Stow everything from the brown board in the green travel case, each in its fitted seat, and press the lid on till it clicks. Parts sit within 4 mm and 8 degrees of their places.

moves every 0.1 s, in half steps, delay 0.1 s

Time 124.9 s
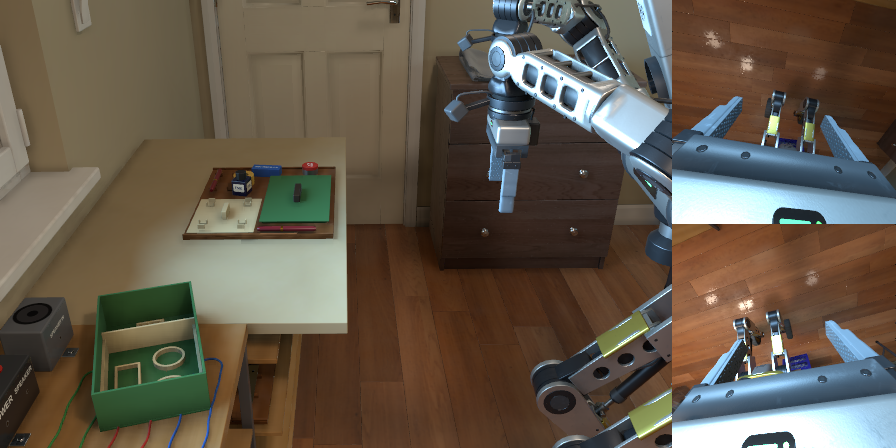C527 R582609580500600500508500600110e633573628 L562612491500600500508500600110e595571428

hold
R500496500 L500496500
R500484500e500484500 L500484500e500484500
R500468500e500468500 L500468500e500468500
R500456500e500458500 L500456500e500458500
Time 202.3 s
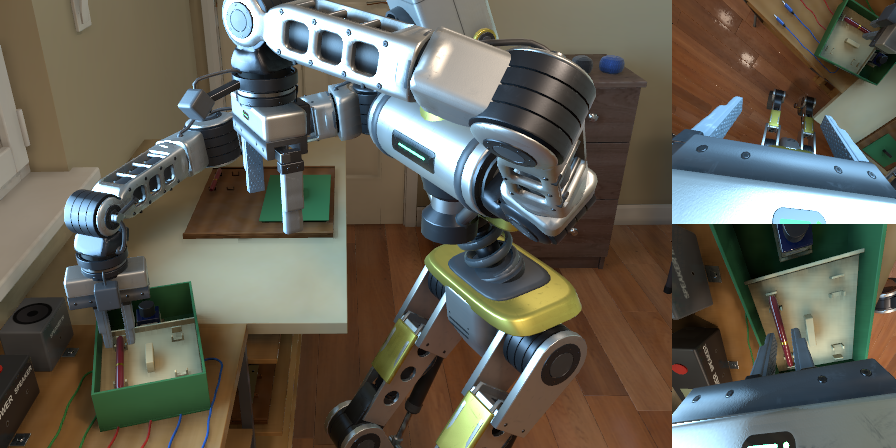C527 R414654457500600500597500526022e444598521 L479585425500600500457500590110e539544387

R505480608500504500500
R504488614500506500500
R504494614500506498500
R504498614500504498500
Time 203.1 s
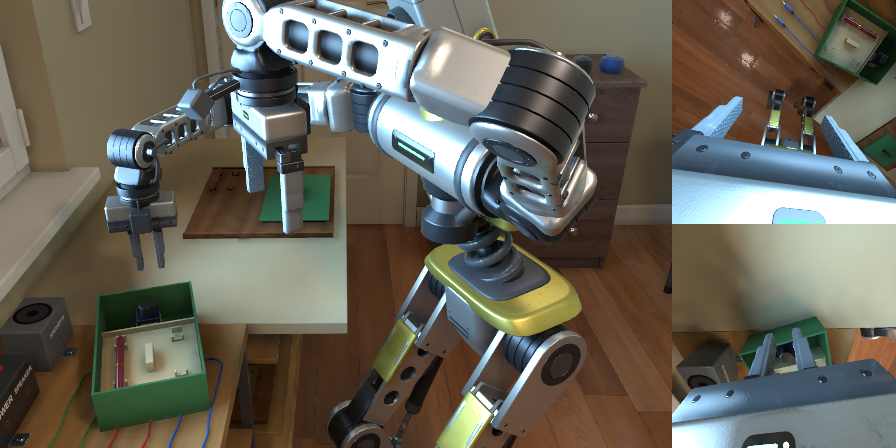C527 R415650504500600500598500519025e446596567 L479585425500600500457500590110e539544387

R504500612500506500500
R504500612
R504500612500504498500
R504500614500506498500
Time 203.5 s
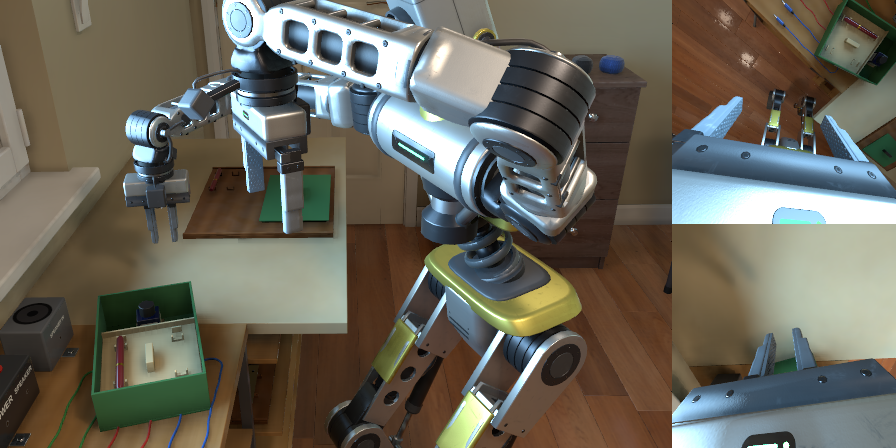C527 R416650529500600500599500516025e456594586 L479585425500600500457500590110e539544387

R504500614502506500500
R504500612502504500500
R504500612500504500500
R504500614500506500500
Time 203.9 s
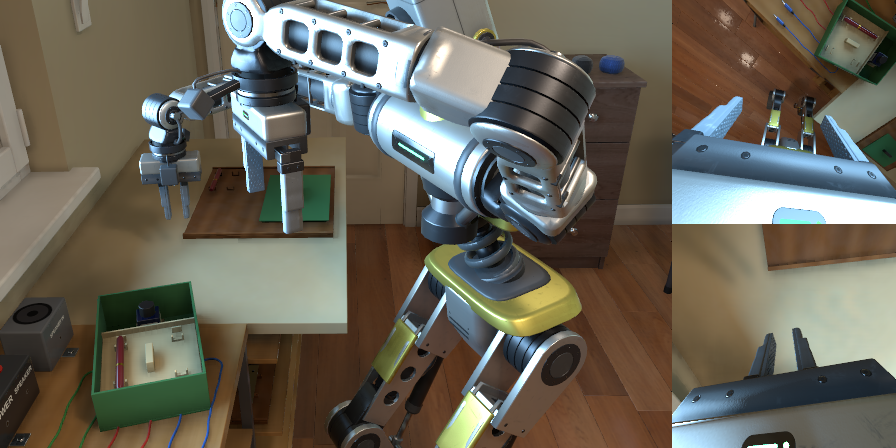C527 R417650553500600500599500512025e470592599 L479585425500600500457500590110e539544387

R504500614
R504500612500504500500
R504500612500506498500
R504500612502506498500
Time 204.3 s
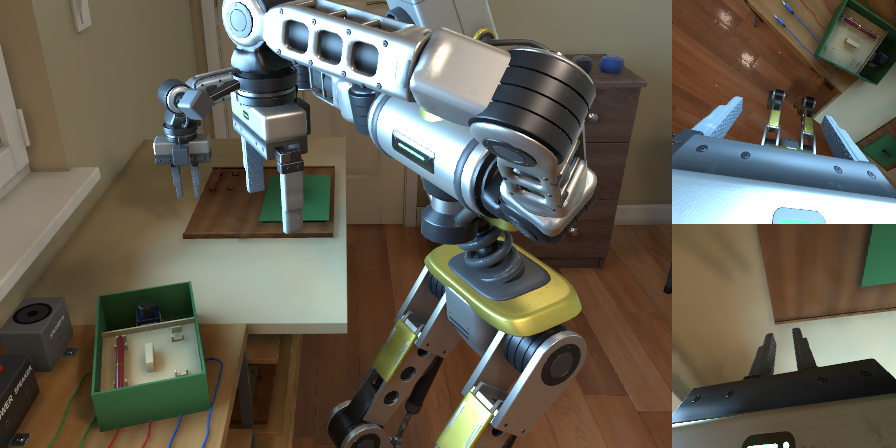C527 R417650577500600499600500508025e482590607 L479585425500600500457500590110e539544387

R504500612502504500500
R504500612500504500500
R504500612500506500500e519500509
R504504614e511504506
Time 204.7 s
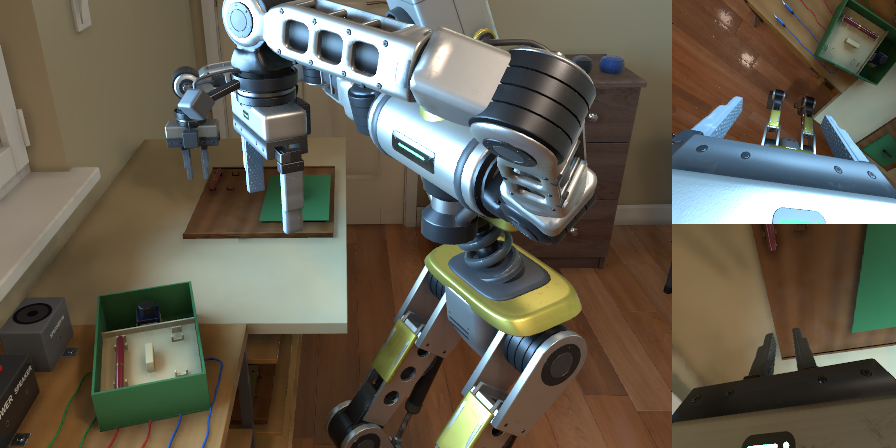C527 R418650602501600499600500505025e489588610 L479585425500600500457500590110e539544387

R502508611502504500500e502504500
R502514611502506500500
R503522607
R504534596502504500500
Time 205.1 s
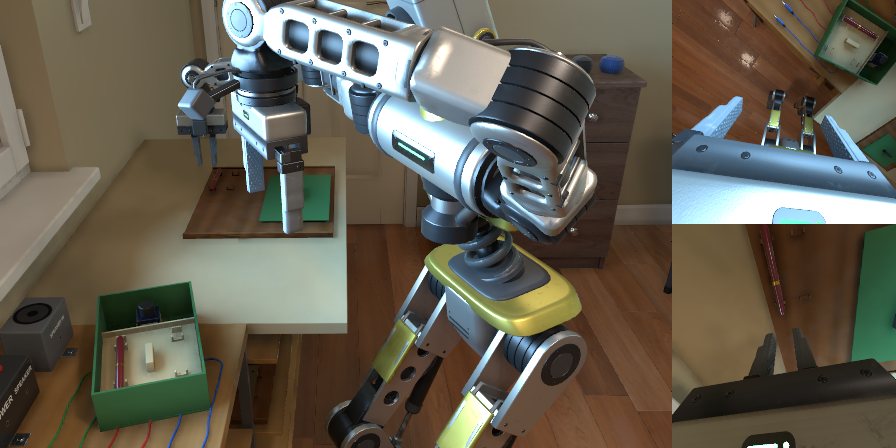C527 R419652626500600500600500501025e489589610 L479585425500600500457500590110e539544387

R503544579502504500500
R501546551
R499540524
R499526508
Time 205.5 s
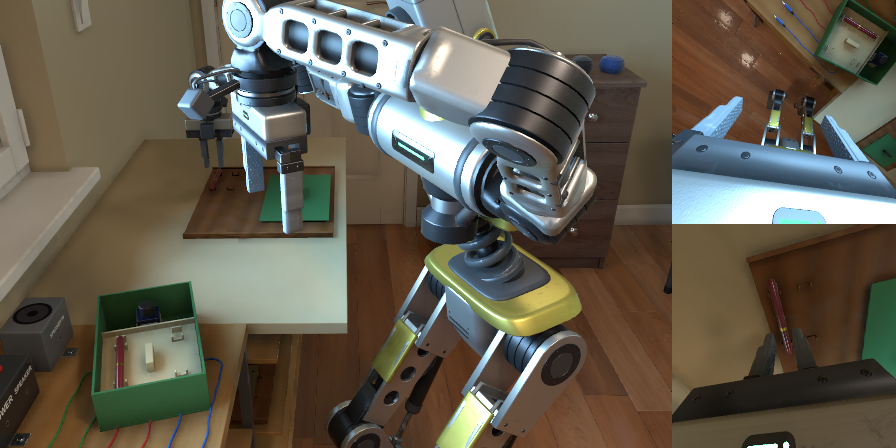C527 R419661640501600500600499499025e482591607 L479585425500600500457500590110e539544387

hold
R500504500
hold
hold
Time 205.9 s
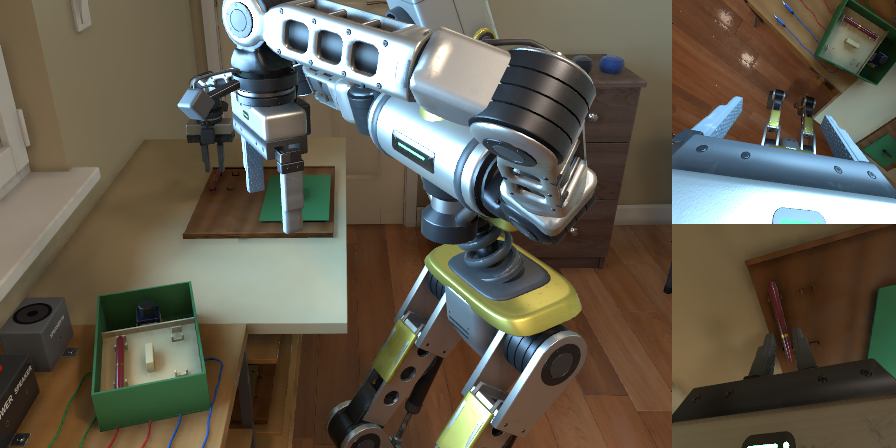C527 R419664641500600500600500499025e480592606 L479585425500600500457500590110e539544387

hold
R498510500500502502500
R498522502
R498528502
R498524500
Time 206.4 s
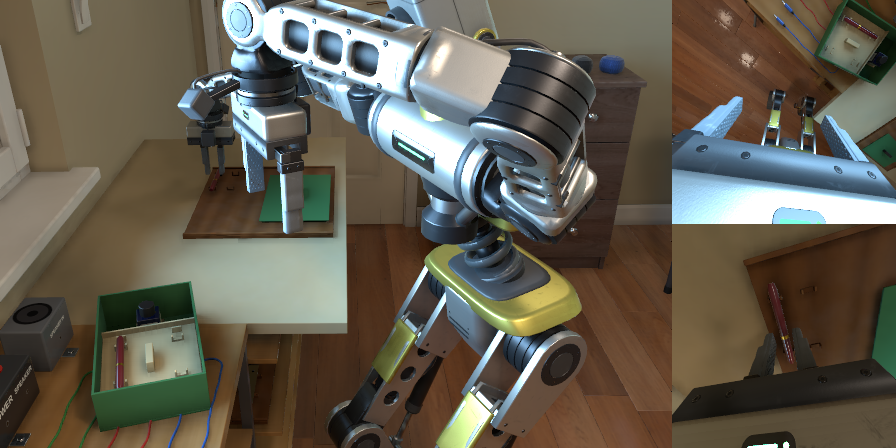C527 R419666641499600500600501498025e480592606 L479585425500600500457500590110e539544387

R500518500
R500512500
R500506500
hold
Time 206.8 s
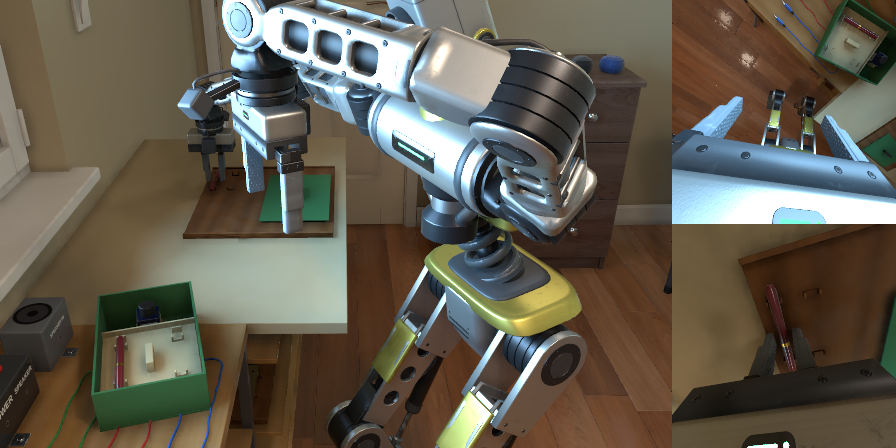C527 R419670641499600500600501498025e478594605 L479585425500600500457500590110e539544387

hold
R500500500500500500475
hold
hold
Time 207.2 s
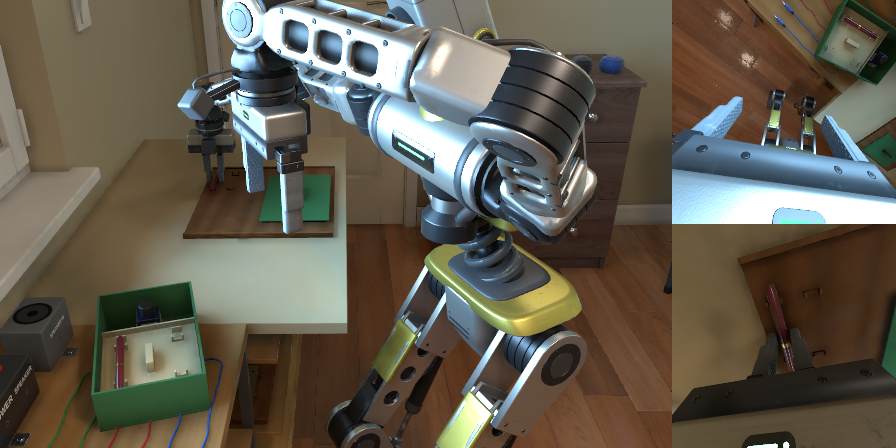C527 R419670641499600500600501498011e478594605 L479585425500600500457500590110e539544387

hold
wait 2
R500476498
R501450494
R502426474498498500500
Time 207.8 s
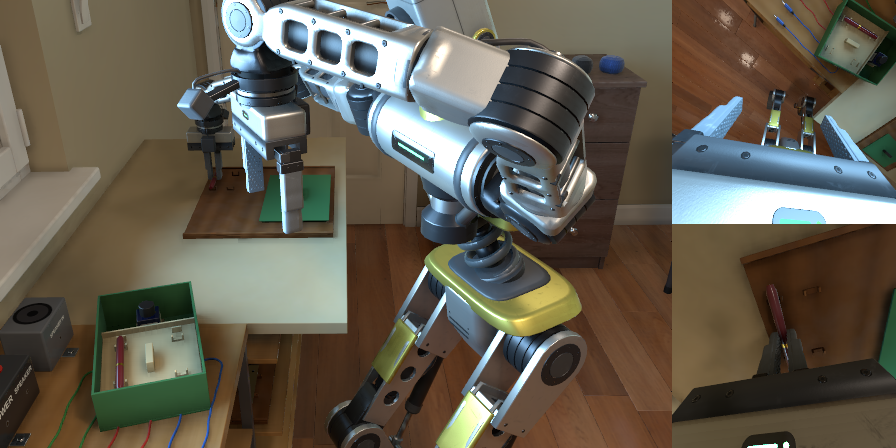C527 R419667641499600500600501498011e479593605 L479585425500600500457500590110e539544387

R503416450
R507424426500496500500
R509444408500496500500e550490519
R509464396500496500500e536500513
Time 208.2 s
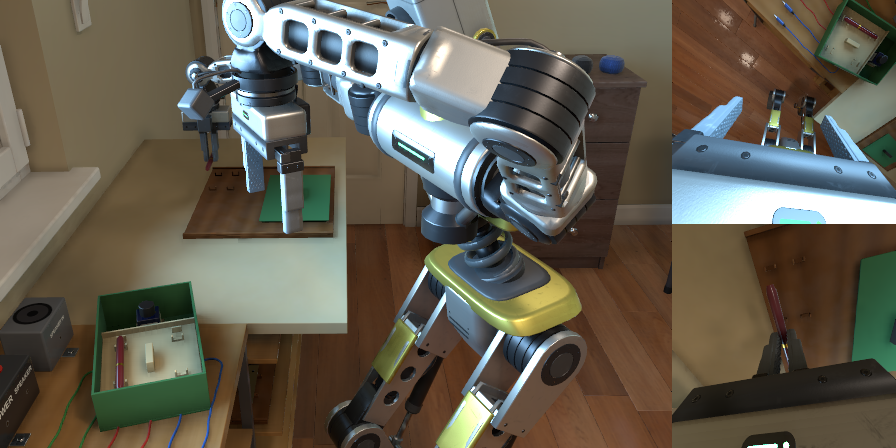C527 R420651629499600500600501501011e489589610 L479585425500600500457500590110e539544387

R508478390498496498500
R508488386498494498500
R509496384498494500500
R511500384498494500500
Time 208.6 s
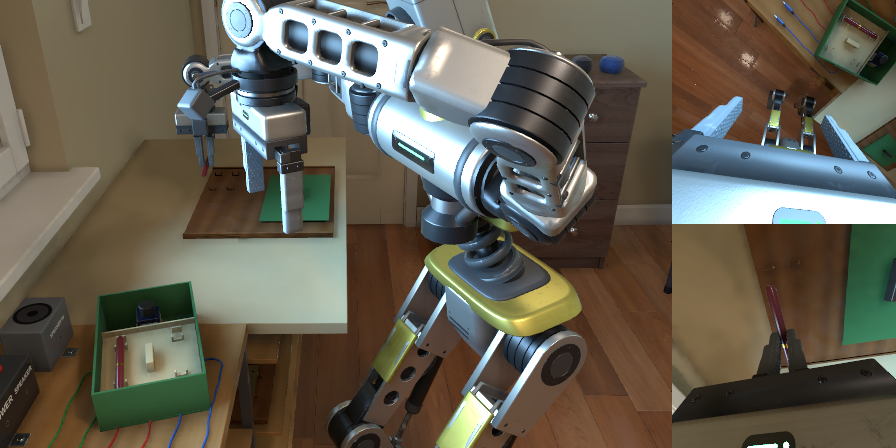C527 R422646605499600501600501504011e494588612 L479585425500600500457500590110e539544387

R511502384
R508502386498496498500
R508502386498494500500
R508500386500494500500
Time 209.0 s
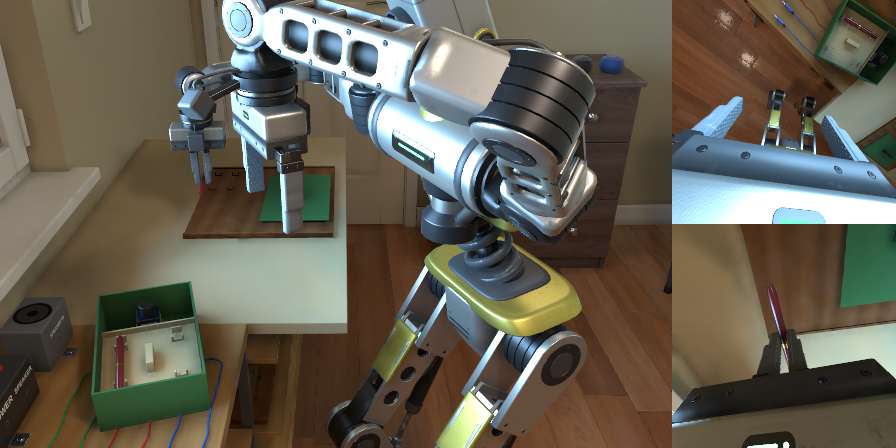C527 R424646581499600500600501508011e491588611 L479585425500600500457500590110e539544387

R510500386500496500500
R510500388498496500500
R508500388498494500500
R508500388500494500500
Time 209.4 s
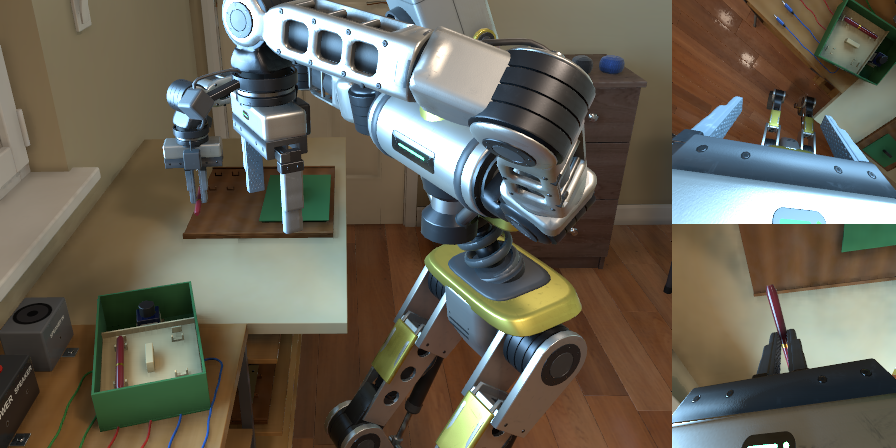C527 R426646557499600500599501511011e481590606 L479585425500600500457500590110e539544387

R508500388500496500500e428510453
R510500388500496498500e429508445
R508500386498494500500e430508437
R510502388498494500500e433504432
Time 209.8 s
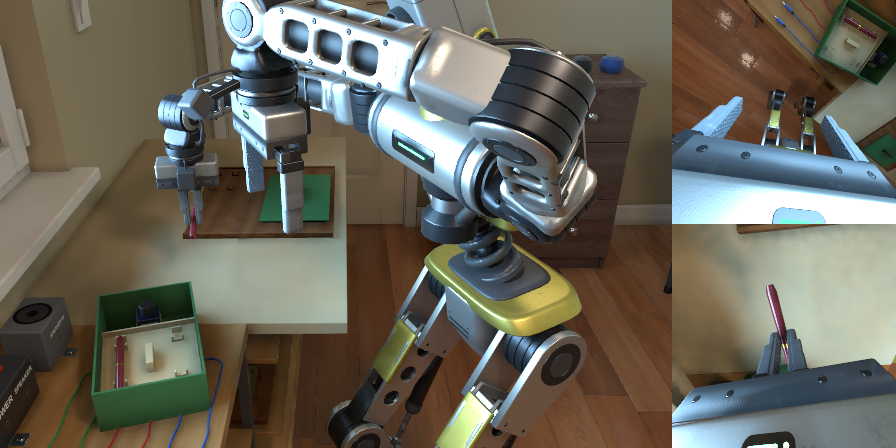C527 R428646532500600501599500515011e466592596 L479585425500600500457500590110e539544387

R508500388500496500500e435506422
R508498388500496500500e439506416
R510500386498494500500
R510500388
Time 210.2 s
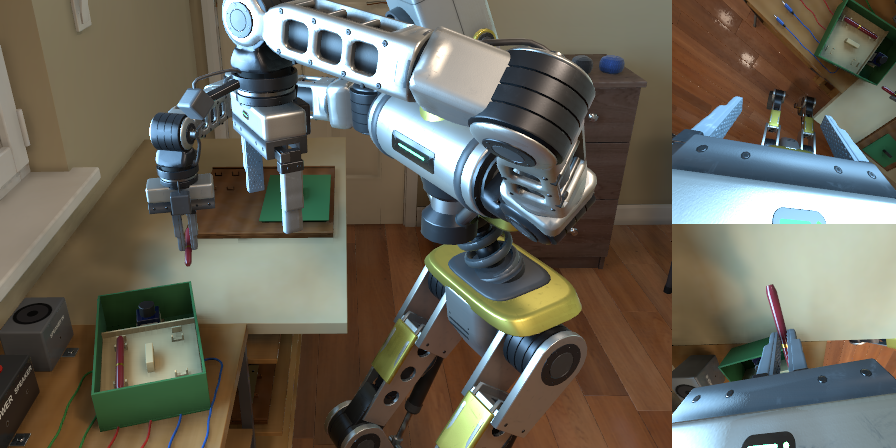C527 R430646508500600501598500518011e452594579 L479585425500600500457500590110e539544387

R508502388500496500500
R508502388500494502500
R508506388500494502500
R510512390498494500500
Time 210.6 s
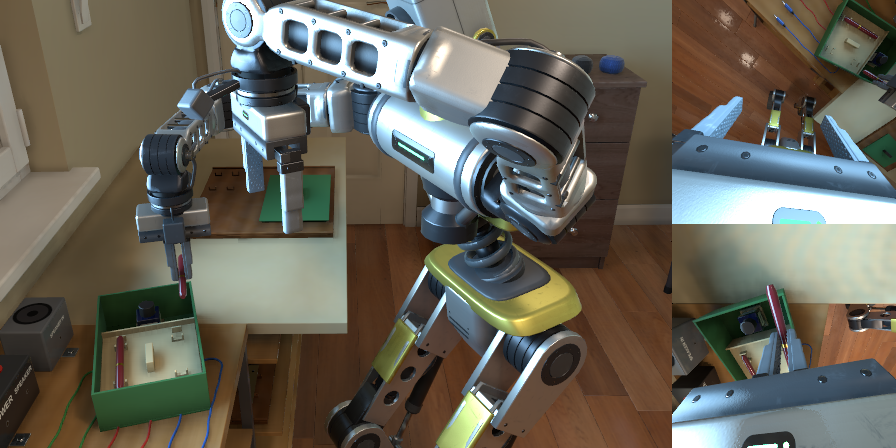C527 R432647484499600501597500522011e443595558 L479585425500600500457500590110e539544387

R510520392498496500500
R508532404500496502500
R506542420500496502500
R503544450
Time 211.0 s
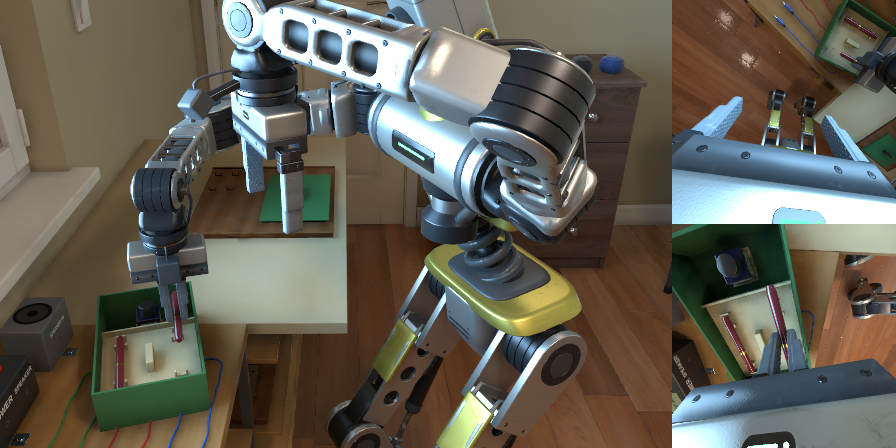C527 R434652462499600501597500525011e441597535 L479585425500600500457500590110e539544387

R501540478
R499526496
R498512500
hold
